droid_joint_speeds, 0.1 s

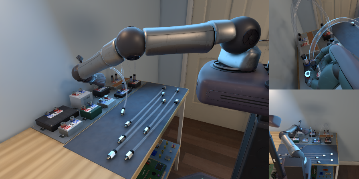R joints -35 92 -56 49 1 57 163, 745 -30 96, 64 -37 -68, -50 -87 0, 6, tips 17 33 107, 18 61 109, 6 46 62, -10 44 56, -22 42 51. Torso joints 755. Base. Camera 85 650 451, 46 -79 -40, -87 -49 -3

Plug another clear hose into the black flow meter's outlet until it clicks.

[0.00, 0.00, 0.00, 0.00, 0.00, 0.00, 0.00, 1.00, -0.010, -0.034, 0.030, -0.008, 0.031, 0.030, 0.000, 0.000, 0.000, 0.000, 0.000, 0.000, 0.000, 0.000, 0.000, 0.000, 0.000, 0.000, 0.00]
